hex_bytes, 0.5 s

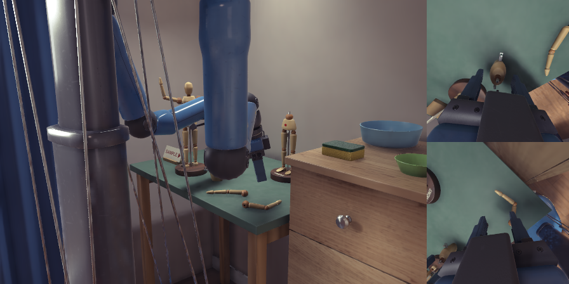R 139 372 1152, 22 97 9, -2 10 -99, 51. L 7 400 1394, 0 100 0, -24 0 -97, 63. Base. Camera 474, 0 23 97, 100 2 0

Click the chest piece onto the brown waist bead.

80080080080080080074C8007F69837F97FC800C02800800800
